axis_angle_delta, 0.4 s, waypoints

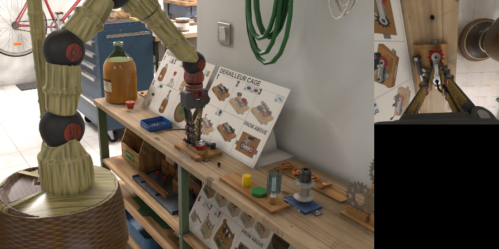R 479 271 69, 0 0 -100, -94 -35 0, 16. Base. Camera 155 -1301 708, 17 92 -35, 98 -19 -1

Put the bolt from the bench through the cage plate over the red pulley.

position: -0.1 0.0 1.3; rotation: -0.68 -0.62 -0.40 0.1; gripper: 2.2
base: 0.0 0.0 0.0
